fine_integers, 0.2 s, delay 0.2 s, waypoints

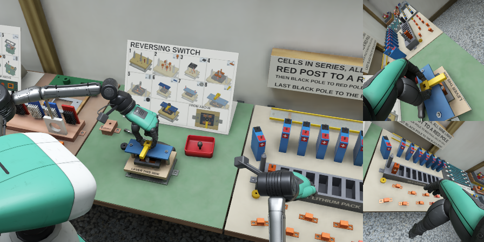R 535 -308 1069, 0 0 -100, 100 0 0, 96, tips 15 -12 123, 21 106 124, 4 106 125, -13 107 122, -28 104 102. L 501 175 978, -1 -3 -100, -43 90 -2, 10, tips 15 -29 124, 16 -62 126, 7 -45 63, -10 -43 56, -22 -42 51. Base. Camera -41 -550 1926, 50 52 -69, 68 -73 -5
53465,-30844,106884,-22211,-22210,5,9600,1494,-1202,12307,2112,10565,12424,395,10633,12532,-1255,10668,12163,-2816,10436,10223,50103,17492,97816,6946,-30496,405,989,1540,-2880,12391,1633,-6214,12554,677,-4526,6293,-1028,-4267,5551,-2204,-4216,5067,0,0,0

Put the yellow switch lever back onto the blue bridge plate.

53502,-30840,106905,-22212,-22209,9,9600,1492,-1201,12307,2112,10562,12425,393,10631,12533,-1256,10666,12163,-2816,10434,10224,50026,17497,97661,7189,-30456,338,0,1752,-4556,11902,1842,-4570,12002,677,-4530,6288,-1063,-4215,5609,-2133,-4121,5135,2,9,-5
